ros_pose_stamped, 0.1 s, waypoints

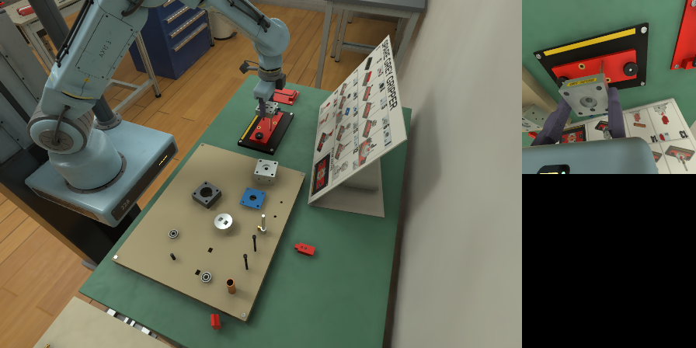R 450 377 71, 0 0 -100, 0 100 0, 54. Base. Camera 712 -303 602, -26 58 -77, 92 38 -2
pose: {position: {x: 0.4502, y: 0.3767, z: 0.0706}, orientation: {x: 0.000, y: 1.000, z: 0.001, w: 0.002}}
gripper: {position: 0.0537}
base: {forward: 0.0000, left: 0.0000, turn_left: 0.000}

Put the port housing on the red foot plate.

pose: {position: {x: 0.4502, y: 0.3767, z: 0.0406}, orientation: {x: 0.005, y: 1.000, z: 0.000, w: 0.003}}
gripper: {position: 0.0439}
base: {forward: 0.0000, left: -0.0005, turn_left: 0.000}
